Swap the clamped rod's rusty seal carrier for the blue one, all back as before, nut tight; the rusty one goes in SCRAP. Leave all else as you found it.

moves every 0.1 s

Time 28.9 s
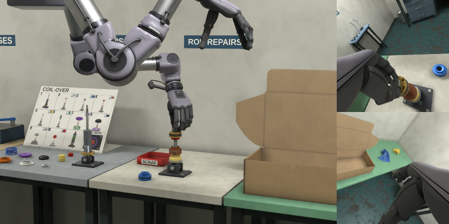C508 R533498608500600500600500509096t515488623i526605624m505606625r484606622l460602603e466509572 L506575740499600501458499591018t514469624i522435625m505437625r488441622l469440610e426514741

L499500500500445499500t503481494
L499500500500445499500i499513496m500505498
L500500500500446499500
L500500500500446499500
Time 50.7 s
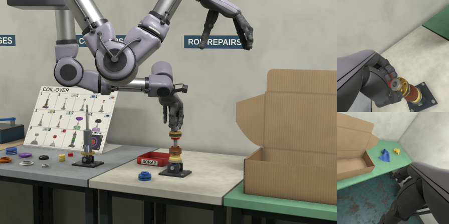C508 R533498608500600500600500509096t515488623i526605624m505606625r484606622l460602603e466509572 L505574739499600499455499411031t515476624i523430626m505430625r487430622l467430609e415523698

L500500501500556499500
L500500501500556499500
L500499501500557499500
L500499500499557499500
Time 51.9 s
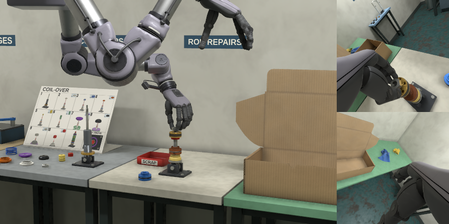C508 R533498608500600500600500509096t515488623i526605624m505606625r484606622l460602603e466509572 L506574740500600500438500578020t515471625i522435626m505437626r488438622l468437609e415514742

Lt502487496i499511497m500502498
L500500500500498500500t502480493i499515495m500504497
L500500500500481501500t502481494
L499500500500459501500t502486496i499512496m500503499r500501500l500502500
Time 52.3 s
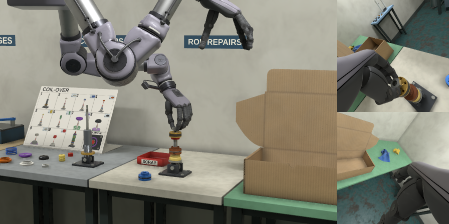C508 R533498608500600500600500509096t515488623i526605624m505606625r484606622l460602603e466509572 L506574740500600500430500571017t514468624i522436626m505438624r488442622l469440609e413514741

L499500499500447500500
L500500499500444499500t503485495i499513496
L500499499501444499500t503483494i499515495m500504499
L500499499501443500500t503482494
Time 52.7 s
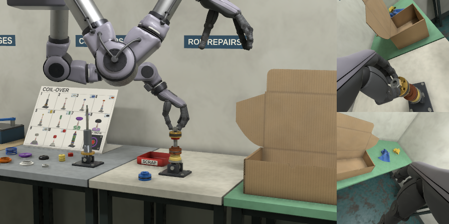C508 R533498608500600500600500509096t515488623i526605624m505606625r484606622l460602603e466509572 L505574740499600499400499499017t514468624i522436626m505438624r488443622l470442609e403520724

L501499499501443500500t503482494
L501499499501442500500
L501499500502444500500
L501499500502445500500
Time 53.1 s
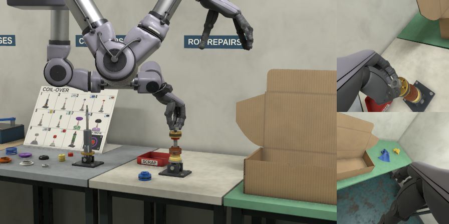C508 R533498608500600500600500509096t515488623i526605624m505606625r484606622l460602603e466509572 L505574739500600499435499424016t514469624i522436626m505439624r488443622l470442609e410523702

L502499500501444500500
L502499501501443501500
L502498501501443501500
L501498501501442501500
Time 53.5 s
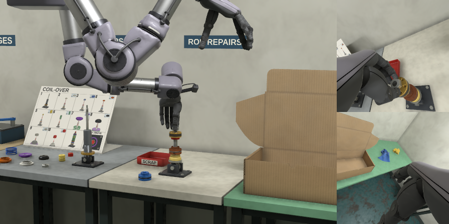C508 R533498608500600500600500509096t515488623i526605624m505606625r484606622l460602603e466509572 L505574739501600499512499401016t514469624i522437625m505439624r488443622l470442609e428521696

L501498501500443501500
L501497502500445501500
L501497502501463501500t505481493
L501498502500484501500
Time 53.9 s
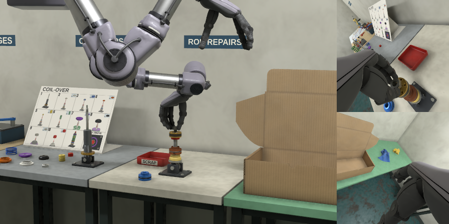C508 R533498608500600500600500509096t515488623i526605624m505606625r484606622l460602603e466509572 L506574739501600500575500433016t513469624i522437626m505438625r488443622l470442609e446517701

L500499501500496501500
hold
hold
L497491502500504500500
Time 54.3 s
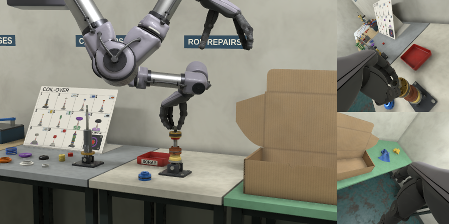C508 R533498608500600500600500509096t515488623i526605624m505606625r484606622l460602603e466509572 L506574739500600500577500436016t514469623i522436626m505439624r488443622l470442609e448516701

L492486504500509500500
L478496505499519500500
L466509507499529500500
L458520509500536501500
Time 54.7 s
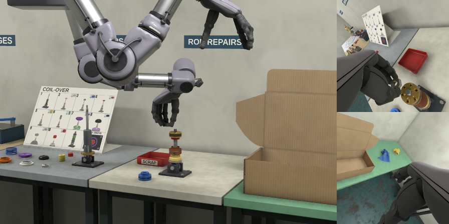C508 R533498608500600500600500509096t515488623i526605624m505606625r484606622l460602603e466509572 L497572742500600499557499418016t515469623i522436626m505439624r488443622l470442609e433521700

L458525510501539500500
L459529509501540500500
L459532509500541500500
L463536508500541500500
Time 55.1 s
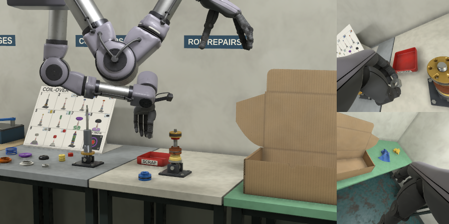C508 R533498608500600500600500509096t515488623i526605624m505606625r484606622l460602603e466509572 L479584746499600500501500400016t515469623i522436626m505439624r488443622l470442609e402522701

L467538507500540499500
L471542506500540499500
L475546506500540499500
L484544504499536499500
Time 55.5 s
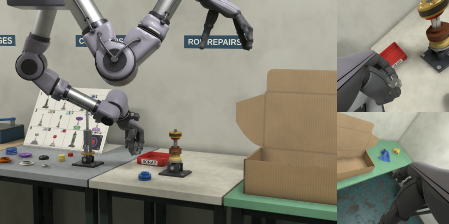C508 R533498608500600500600500509096t515488623i526605624m505606625r484606622l460602603e466509572 L467602749499600501445500417016t515469623i522436626m505439624r488443622l470442609e383517710

L491539502499530500500t502486496i499512497m500502500
L497530502499518499500t501495499i500504499m500501500
L500519501t500501500i500500499m500500499
L500509500i500500499m500499500r500499500l500499500
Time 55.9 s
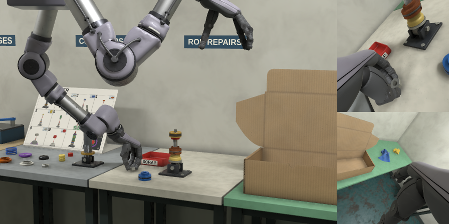C508 R533498608500600500600500509096t515488623i526605624m505606625r484606622l460602603e466509572 L465615750500600500423500436018t515470624i522435626m505438625r488443622l470442609e385517715

L500503500t500501500i500499500m500499500r500498500l500498500
Lm500498500
Lt500502500i500497500m500497500r500496500l499496500
Lt500505500i501494500m500494500r499493500l499493500
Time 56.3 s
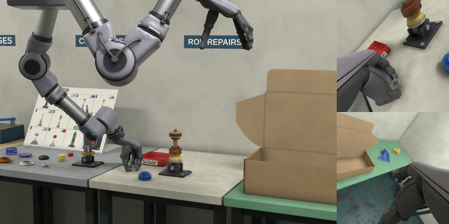C508 R533498608500600500600500509096t515488623i526605624m505606625r484606622l460602603e466509572 L465615750501600500424500436022t515472624i522434626m505436625r488441622l469440609e386517715

Lt500505500r499491500l498491500
L500498500500501501500t500502500i500498500m500498500
L501485500501506501500t500503501i500496500m500496501r499493500l499493500
L502470499503513502500t500506501i501495500m500493501r499492500l498492500
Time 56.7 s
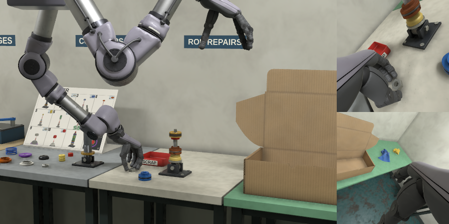C508 R533498608500600500600500509096t515488623i526605624m505606625r484606622l460602603e466509572 L465613749500600500421500438031t515476624i523429625m505431625r487431622l467431609e384516715

L505460499505524503500t500509500i501492500m500490500r499490500l498491500
L511455497506534503500t500510500i501492500m500490500r499490500l498490500
L519454495507540503500l499494500
L525456492508541502500
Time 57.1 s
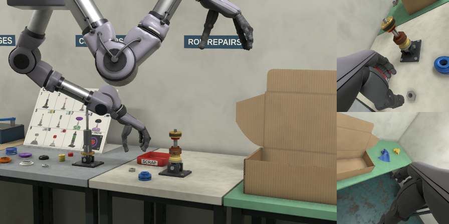C508 R533498608500600500600500509096t515488623i526605624m505606625r484606622l460602603e466509572 L470594749498600510402500480052t515486624i524420625m505420625r486420622l465419609e376511722

L532459490508542500500l500499500
L537462490508543499500
L542466490508543498500
L543472490508541497500
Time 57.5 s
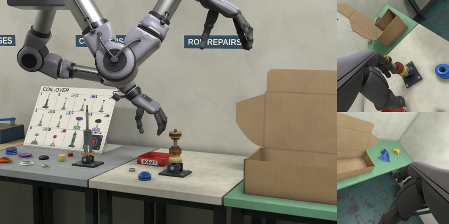C508 R533498608500600500600500509096t515488623i526605624m505606625r484606622l460602603e466509572 L485578744509597520409500541054t515488624i524419625m505419625r486419622l465418609e382511733

L545479490507541496500
L545487491505540495500
L535501494503530496500
L518515497502517497500t500499500i500501500m500501500r500501500l500502500
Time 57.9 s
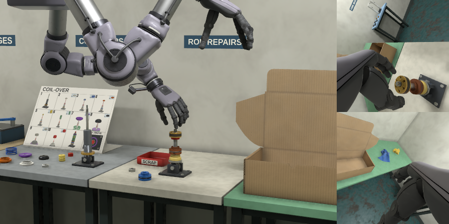C508 R534498608500600500600500509096t515488623i526605624m505606625r484606622l460602603e466509572 L503572740527594519444500583054t515488624i524419625m505419625r486419622l465418609e400514739

L506521498501508499500t500495500i500505500m500505500r500505500l501505500
L502519500t500492500i499508500m500508500r501508500l501506500
L501511501t500495500i500505500m500505500r500505500l501506500
Lt500496500i500505500m500505500r500505500l501505500
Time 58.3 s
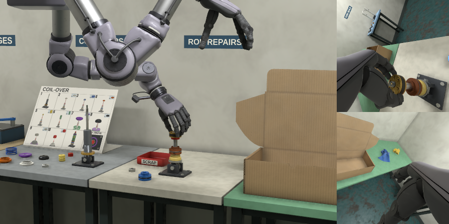C508 R533498608500600500600500509096t515488623i526605624m505606625r484606622l460602603e466509572 L505579739530594517450500586043t515482625i523425626m505425625r487425622l466424609e404516737

Li500502500m500501500r500505500l501506500
Lt501488498i499507499m500503499
Lt502478495i499511498m500506498
L500490501t502475493i499514497m500507498
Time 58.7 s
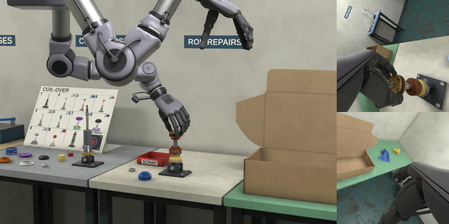C508 R533498608500600500600500509096t515488623i526605624m505606625r484606622l460602603e466509572 L505579739529594518450500586040t515480624i523425626m505425625r487430622l467430609e404516736

L500476500t502475494i499516497m500509498r500501500
L500471496m500510498r500503500l500502500
L500476490500501500500t503476494
L499492476500503500500
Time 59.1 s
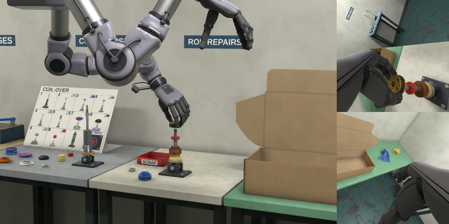C508 R533498608500600500600500509096t515488623i526605624m505606625r484606622l460602603e466509572 L505569737530594518450499587039t514479624i523426626m505426626r487432622l467431609e402514739

L498510463499504500500
L498525458499504500500t503478495i499514497
L499534463500504500500t503479495m500509498
L499541470500505500500
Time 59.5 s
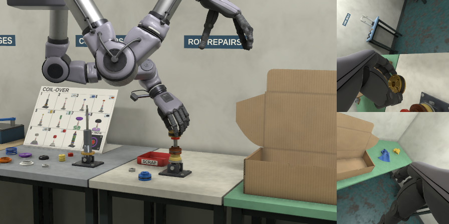C508 R533498608500600500600500509096t515488623i526605624m505606625r484606622l460602603e466509572 L504578722530594515455500590039t514480624i523426626m505426626r487433622l467432609e403520721

L499547474500505500500t503480495i499513497
L499549481500505500500m500508497
L499549486500504500500
L499546492500504500500
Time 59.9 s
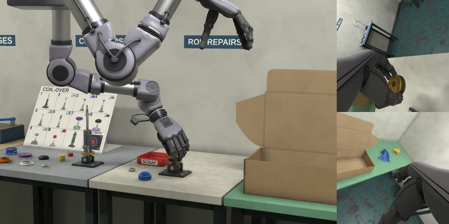C508 R533498608500600500600500509096t515488623i526605624m505606625r484606622l460602603e466509572 L503599713531594513462500592039t515480624i523426626m505426625r487433622l467432609e410522712

L499543496500504500500t502481496i499511498m500507498
L500533499t501492499i500505500m500503500
L500522500t500501500i500499500m500500501
L500510500m500499500r500499500l500499500
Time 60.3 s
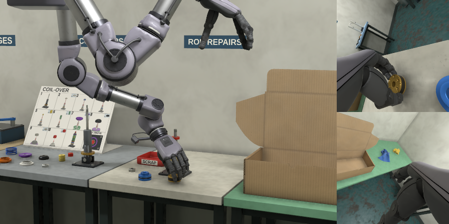C508 R533498608500600500600500509096t515488623i526605624m505606625r484606622l460602603e466509572 L503614711532594512465500594041t515481624i523425626m505425626r487433622l467432609e418522711

L500503500t500501500r500498500
Li500499500m500499499l500498500
Lt500502500i500498500m500498500r500497500l499497500
Lt500506500i501494500m500494500r499493500l498493500
Lt501506500i501492500r499490500l498490500
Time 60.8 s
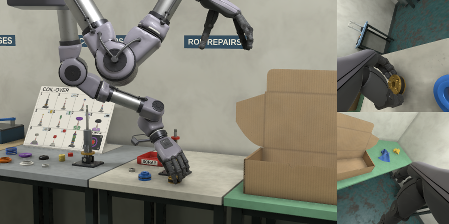C508 R533498608500600500600500509096t515488623i526605624m505606625r484606622l460602603e466509572 L503614711532594512465500594047t514484624i523423626m505422626r487429622l467428609e419522711

Lt501504500m500497500r499490500
L500496500t500494500i500504500m500504500r500500499l500501500
L500484500500500501500t500493500i500504500m500505500r500503500l501503500
L500470502499500503500i500504500m500505500
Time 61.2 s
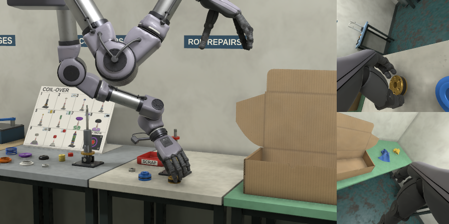C508 R533498608500600500600500509096t515488623i526605624m505606625r484606622l460602603e466509572 L503612711531594512465500594047t515484625i523421626m505423626r487423621l466424609e417522711

L501458506498500506500i500504500
L502452511497500508500t500495499
L503451517496500509500t500501500i500501500
L502455523496500509500t500501500i500501500
